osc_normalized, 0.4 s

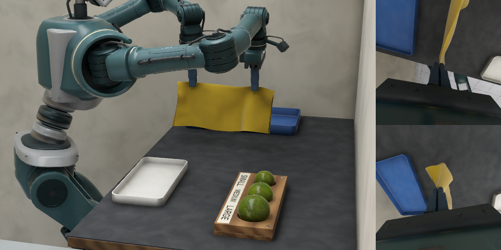R 501 -194 192, 8 12 -99, -56 -81 -15, 2. L 346 -88 194, 9 10 -99, -56 -82 -13, 2. Base. Camera -334 -1822 606, 34 90 -28, 93 -36 0

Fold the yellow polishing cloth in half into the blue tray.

[0.355, 0.451, 0.007, 0.221, -0.141, 0.002, 0.96, 0.361, 0.455, 0.014, 0.190, -0.121, -0.015, 0.98, 0.000, 0.000, 0.000]
